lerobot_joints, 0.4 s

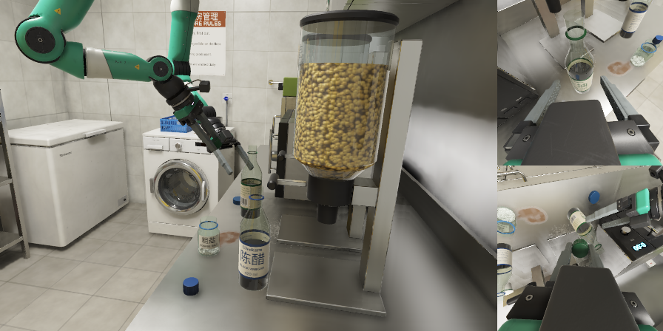R joints -37 -42 129 0 -50 -131, 164 -78 252, 49 36 -79, 9 88 46, 30. L joints -37 -26 84 -1 -7 1, 216 38 146, 62 -46 -63, -60 -80 0, 80. Torso joints 593. Base. Camera 405 -916 431, -16 95 -27, 98 17 3
{"right_j1.pos": -36.6, "right_j2.pos": -41.7, "right_j3.pos": 128.8, "right_j4.pos": 0.0, "right_j5.pos": -49.6, "right_j6.pos": -130.9, "right_grip.pos": 38, "left_j1.pos": -36.8, "left_j2.pos": -25.8, "left_j3.pos": 84.1, "left_j4.pos": -0.6, "left_j5.pos": -7.2, "left_j6.pos": 0.8, "left_grip.pos": 100, "t1.pos": 592.8, "forward.pos": 0.0, "left.pos": 0.0, "turn_left.pos": 0.0}

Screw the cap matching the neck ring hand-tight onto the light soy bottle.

{"right_j1.pos": -38.8, "right_j2.pos": -44.2, "right_j3.pos": 133.5, "right_j4.pos": -0.4, "right_j5.pos": -49.4, "right_j6.pos": -139.5, "right_grip.pos": 0, "left_j1.pos": -36.7, "left_j2.pos": -25.8, "left_j3.pos": 84.2, "left_j4.pos": -1.3, "left_j5.pos": -7.3, "left_j6.pos": 1.4, "left_grip.pos": 100, "t1.pos": 592.7, "forward.pos": -0.1, "left.pos": 0.0, "turn_left.pos": 0.0}
